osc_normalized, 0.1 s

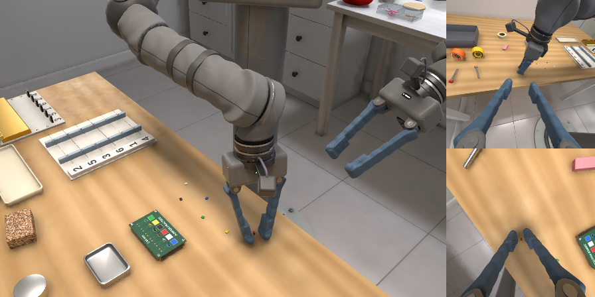R 612 90 15, 15 9 -98, 50 -87 0, 15. L 523 225 138, 47 -67 -58, -82 -58 0, 40. Camera 1092 143 568, -78 -18 -61, -22 98 -1

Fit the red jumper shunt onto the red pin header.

[0.000, 0.000, 0.000, 0.000, 0.000, 0.000, 0.76, 0.000, 0.000, 0.000, 0.000, 0.000, 0.000, 0.36]
